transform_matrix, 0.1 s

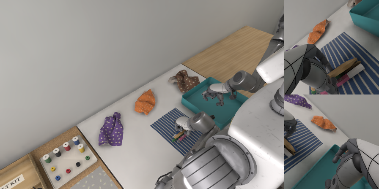R 397 -272 924, 0 0 -100, 97 24 0, 28, tips 15 20 122, 17 81 123, 7 47 80, -11 44 71. L 407 -71 822, 0 0 -100, -100 -3 0, 5, tips 17 -37 122, 19 -66 123, 7 -48 70, -11 -46 61. Base. Camera -16 487 1783, 58 -41 -70, -62 -79 -5
right matrix: -0.240 0.971 0.000 0.397 0.971 0.240 -0.005 -0.272 -0.005 -0.001 -1.000 0.924; gripper: 0.028; thumb: 0.015 0.020 0.122; index: 0.017 0.081 0.123; middle: 0.007 0.047 0.080; ring: -0.011 0.044 0.071
left matrix: 0.026 -1.000 -0.003 0.407 -1.000 -0.026 -0.003 -0.071 0.003 0.003 -1.000 0.822; gripper: 0.005; thumb: 0.017 -0.037 0.122; index: 0.019 -0.066 0.123; middle: 0.007 -0.048 0.070; ring: -0.011 -0.046 0.061
base: 0.000 0.000 0.000

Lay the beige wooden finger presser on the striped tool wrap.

right matrix: -0.240 0.971 0.000 0.397 0.971 0.240 -0.005 -0.273 -0.005 -0.001 -1.000 0.924; gripper: 0.029; thumb: 0.014 0.019 0.123; ring: -0.011 0.043 0.071
left matrix: 0.025 -1.000 -0.002 0.406 -1.000 -0.025 -0.004 -0.072 0.004 0.002 -1.000 0.819; gripper: 0.000; thumb: 0.018 -0.042 0.121; index: 0.019 -0.062 0.122
